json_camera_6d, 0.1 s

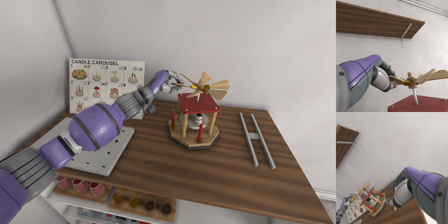R 504 129 322, -87 -13 48, 47 -53 71, 15, tips 15 26 125, 15 68 126, 7 43 74, -10 41 66. L 44 -108 591, 77 6 63, -13 99 6, 1, tips 15 -38 124, 24 -54 125, 6 -54 125, -10 -42 57. Base. Head 9 36. Camera 1314, 0 -81 -59
{"right": {"position": [0.504, 0.129, 0.322], "rotation": [-0.162, -0.839, -0.520, 0.468, -0.529, 0.708], "gripper": 0.015, "thumb": [0.015, 0.026, 0.125], "index": [0.015, 0.068, 0.126], "middle": [0.007, 0.043, 0.074], "ring": [-0.010, 0.041, 0.066]}, "left": {"position": [0.044, -0.108, 0.591], "rotation": [0.623, 0.130, -0.771, -0.126, 0.990, 0.065], "gripper": 0.001, "thumb": [0.015, -0.038, 0.124], "index": [0.024, -0.054, 0.125], "middle": [0.006, -0.054, 0.125], "ring": [-0.010, -0.042, 0.057]}, "base": [0.000, 0.000, 0.000], "head": [0.155, 0.633]}

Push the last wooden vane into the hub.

{"right": {"position": [0.504, 0.129, 0.322], "rotation": [-0.162, -0.839, -0.520, 0.468, -0.529, 0.708], "gripper": 0.015, "thumb": [0.015, 0.025, 0.125], "index": [0.015, 0.068, 0.126], "middle": [0.007, 0.043, 0.074], "ring": [-0.010, 0.041, 0.065]}, "left": {"position": [0.043, -0.108, 0.591], "rotation": [0.623, 0.123, -0.772, -0.126, 0.990, 0.056], "gripper": 0.003, "thumb": [0.015, -0.037, 0.124], "index": [0.024, -0.054, 0.125], "middle": [0.006, -0.055, 0.125], "ring": [-0.010, -0.041, 0.058]}, "base": [0.000, 0.000, 0.000], "head": [0.155, 0.633]}
